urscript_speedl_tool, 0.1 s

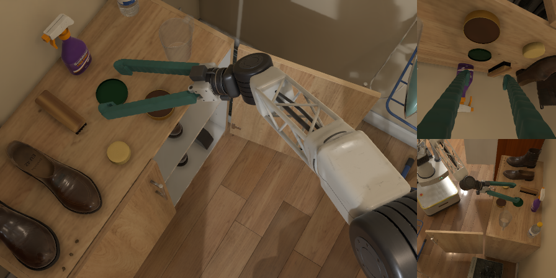R -260 1113 549, -88 45 17, -22 -7 -97, 110. Camera 2045, -1 94 34, 100 1 0

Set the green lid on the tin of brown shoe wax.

speedl(in_tool([0.013, -0.102, 0.088, -0.15, -0.28, -0.23]), a=5)
rq_move(107)
